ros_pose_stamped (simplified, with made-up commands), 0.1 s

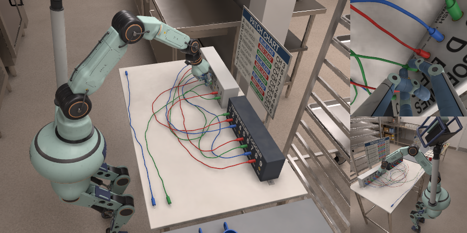R 607 175 61, 42 0 -91, 91 0 42, 21, tips 0 28 101, 16 -1 146, -9 -7 145. Base. Camera 132 -1050 1037, 18 71 -68, 97 -24 0
pose: {position: {x: 0.6074, y: 0.1751, z: 0.0608}, orientation: {x: 0.690, y: 0.692, z: 0.150, w: 0.152}}
gripper: {position: 0.0210}
thumb: {thumb_x: 0.0000, thumb_y: 0.0285, thumb_z: 0.1013}
index: {index_x: 0.0156, index_y: -0.0013, index_z: 0.1463}
middle: {middle_x: -0.0087, middle_y: -0.0074, middle_z: 0.1448}
base: {forward: 0.0000, left: 0.0000, turn_left: 0.000}

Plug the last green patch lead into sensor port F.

pose: {position: {x: 0.6124, y: 0.1747, z: 0.0603}, orientation: {x: 0.691, y: 0.689, z: 0.152, w: 0.154}}
gripper: {position: 0.0264}
thumb: {thumb_x: 0.0000, thumb_y: 0.0284, thumb_z: 0.1023}
index: {index_x: 0.0228, index_y: 0.0017, index_z: 0.1449}
middle: {middle_x: -0.0150, middle_y: 0.0007, middle_z: 0.1452}
base: {forward: 0.0005, left: 0.0000, turn_left: 0.000}
